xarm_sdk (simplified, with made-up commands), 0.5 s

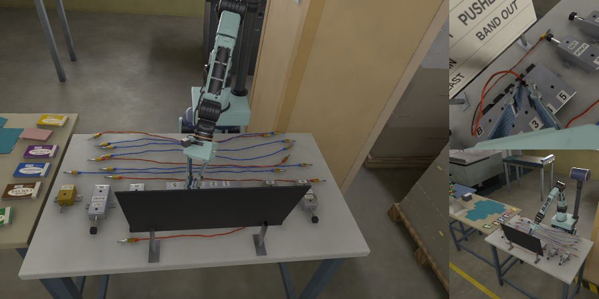R 566 -127 1015, 57 -23 -79, -48 -87 -10, 11. Base. Camera 1203 -153 1809, -72 14 -68, 11 99 9
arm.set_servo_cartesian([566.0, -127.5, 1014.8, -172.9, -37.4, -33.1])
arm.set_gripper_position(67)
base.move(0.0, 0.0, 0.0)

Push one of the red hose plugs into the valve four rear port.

arm.set_servo_cartesian([565.8, -127.4, 994.3, -173.7, -35.5, -32.6])
arm.set_gripper_position(2)
base.move(0.1, 0.0, 0.0)
